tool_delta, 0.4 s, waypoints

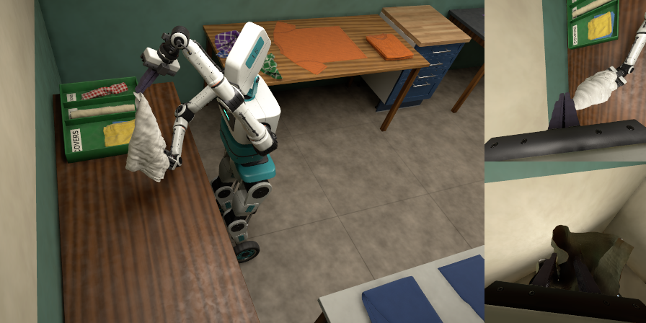R -250 1252 1098, -36 -74 -57, 84 0 -54, 44. L -264 917 1126, -55 83 -11, 74 55 38, 2. Base. Camera 1606, 9 74 66, 99 -12 0

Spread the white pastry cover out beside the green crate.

R500498501500500500480 L500500500500500500499 B500500500
